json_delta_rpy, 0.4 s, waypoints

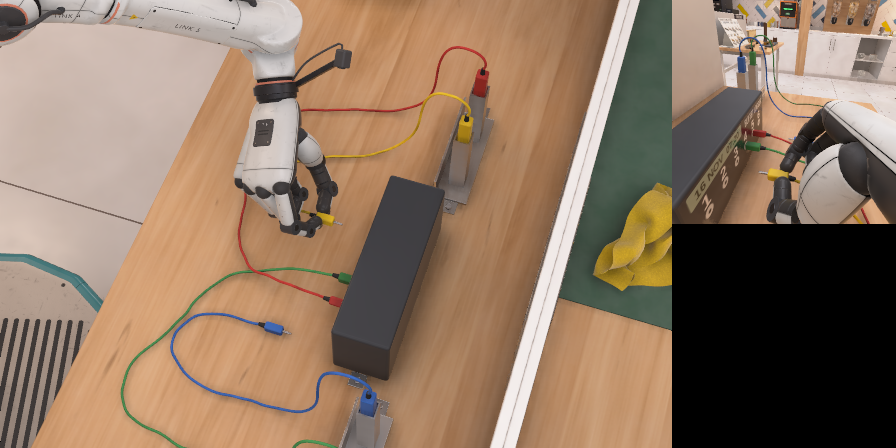R 713 51 866, 44 -33 -83, -40 -91 15, 0, tips 25 51 154, 26 79 156, 9 64 89, -15 60 79, -31 59 73. Base. Camera 803 -784 2305, -4 50 -86, 100 4 -2

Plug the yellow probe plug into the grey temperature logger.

{"arm": {"position": {"x": 17.0, "y": -38.6, "z": -18.8}, "rotation": {"roll": -6.3, "pitch": 1.1, "yaw": -1.6}, "thumb": {"thumb_x": 3.0, "thumb_y": 22.1, "thumb_z": -12.0}, "index": {"index_x": 4.4, "index_y": -22.0, "index_z": -14.0}, "middle": {"middle_x": 0.0, "middle_y": 0.0, "middle_z": -0.1}, "ring": {"ring_x": -0.3, "ring_y": 0.4, "ring_z": -0.5}, "little": {"little_x": 1.0, "little_y": 0.0, "little_z": 0.6}}, "base": {"forward": 0.0, "left": 0.1, "turn_left": 0.0}}
